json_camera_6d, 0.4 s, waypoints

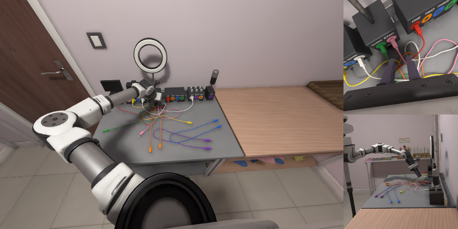R -106 -90 798, 11 21 97, 97 18 -15, 26. Base. Camera 1411, 0 -67 -74
{"arm": {"position": [-0.106, -0.090, 0.798], "rotation": [0.202, -0.961, 0.187, 0.973, 0.175, -0.151], "gripper": 0.026}, "base": [0.000, 0.000, 0.000]}

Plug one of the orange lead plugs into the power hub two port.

{"arm": {"position": [-0.109, -0.060, 0.758], "rotation": [0.558, -0.828, 0.061, 0.762, 0.481, -0.434], "gripper": 0.026}, "base": [0.000, 0.000, 0.000]}
